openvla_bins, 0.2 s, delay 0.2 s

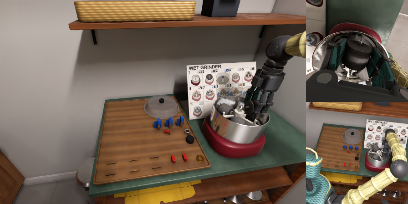R 437 11 643, 0 83 56, 8 56 -82, 59. Base. Head 8 34. Camera 565, 0 -83 -56

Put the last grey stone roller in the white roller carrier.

128 136 133 128 126 127 112 128 128 128 128 128
